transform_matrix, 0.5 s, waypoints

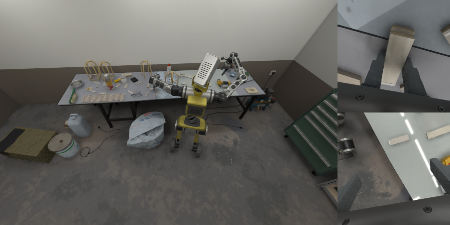R 519 -256 352, 1 26 -97, 100 0 1, 110. L 420 575 16, -10 24 -97, -93 -36 0, 28. Base. Camera -974 83 1220, 64 12 -76, 21 -98 2
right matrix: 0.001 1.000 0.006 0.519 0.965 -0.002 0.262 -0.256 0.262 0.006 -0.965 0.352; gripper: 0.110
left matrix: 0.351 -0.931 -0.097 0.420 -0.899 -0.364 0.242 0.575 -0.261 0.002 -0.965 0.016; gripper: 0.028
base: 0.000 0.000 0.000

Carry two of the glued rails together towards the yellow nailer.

right matrix: 0.097 0.995 0.011 0.511 0.965 -0.096 0.244 -0.261 0.244 -0.013 -0.970 0.347; gripper: 0.076
left matrix: 0.350 -0.931 -0.098 0.420 -0.899 -0.364 0.244 0.575 -0.263 0.003 -0.965 0.038; gripper: 0.000
